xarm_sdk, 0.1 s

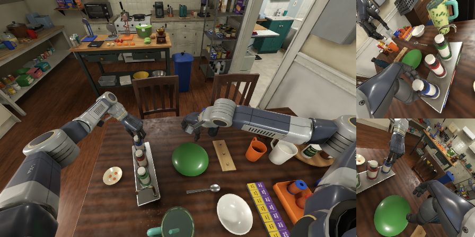R 498 -88 289, 0 0 -100, 86 50 0, 56, tips 16 11 125, 24 83 126, 6 82 126, -10 40 66, -22 39 59. L 580 188 176, 0 0 -100, 39 92 0, 29, tips 11 -25 124, 26 -67 126, 5 -70 126, -11 -43 56, -22 -42 51. Base. Camera 115 -6 777, 70 -5 -71, -7 -100 0
right.set_servo_cartesian([497.7, -88.4, 289.3, 179.8, 0.0, 120.3])
right.set_gripper_position(497)
right.move_thumb(15.6, 11.4, 124.6)
right.move_index(24.3, 82.7, 126.1)
right.move_middle(6.4, 82.4, 125.6)
right.move_ring(-10.0, 40.4, 66.3)
right.move_little(-21.5, 38.9, 59.4)
left.set_servo_cartesian([579.9, 187.6, 176.3, 180.0, -0.2, 157.3])
left.set_gripper_position(253)
left.move_thumb(11.4, -24.9, 124.0)
left.move_index(25.9, -67.3, 125.6)
left.move_middle(5.2, -69.7, 125.6)
left.move_ring(-10.5, -43.2, 55.6)
left.move_little(-22.0, -41.7, 50.7)
base.move(0.0, 0.0, 0.0)

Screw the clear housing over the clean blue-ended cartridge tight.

right.set_servo_cartesian([498.1, -88.6, 289.0, 179.8, -0.1, 120.3])
right.move_thumb(15.6, 11.0, 124.6)
right.move_index(24.3, 83.4, 126.1)
right.move_middle(6.4, 82.9, 125.7)
right.move_ring(-10.0, 40.4, 66.4)
right.move_little(-21.5, 38.9, 59.6)
left.set_servo_cartesian([580.4, 187.0, 176.5, 179.9, 0.0, 176.0])
left.set_gripper_position(366)
left.move_thumb(12.4, -16.9, 124.0)
left.move_index(24.9, -75.3, 125.6)
left.move_middle(5.2, -76.8, 125.6)
left.move_ring(-10.5, -41.7, 58.6)
left.move_little(-22.0, -40.7, 53.2)
